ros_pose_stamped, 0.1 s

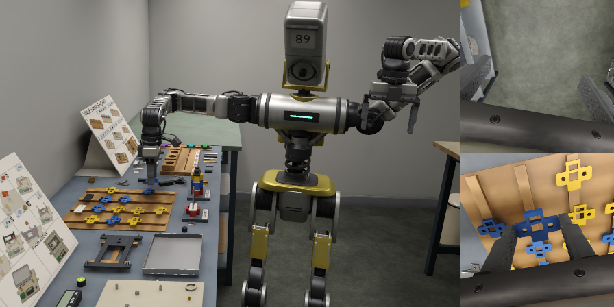R 266 -471 98, 1 0 -100, 97 25 1, 54. L 326 238 351, 0 0 -100, 0 100 0, 110. Base. Camera 1494 40 595, -94 -19 -29, -21 98 4
right_pose: {position: {x: 0.2661, y: -0.4707, z: 0.0980}, orientation: {x: 0.610, y: 0.792, z: 0.001, w: 0.004}}
right_gripper: {position: 0.0538}
left_pose: {position: {x: 0.3258, y: 0.2380, z: 0.3512}, orientation: {x: 0.000, y: 1.000, z: 0.000, w: 0.000}}
left_gripper: {position: 0.1100}
base: {forward: 0.0000, left: 0.0000, turn_left: 0.000}

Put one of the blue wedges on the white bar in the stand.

right_pose: {position: {x: 0.2778, y: -0.4241, z: 0.1218}, orientation: {x: 0.617, y: 0.787, z: 0.001, w: 0.004}}
right_gripper: {position: 0.0438}
left_pose: {position: {x: 0.3259, y: 0.2380, z: 0.3513}, orientation: {x: 0.000, y: 1.000, z: 0.000, w: 0.000}}
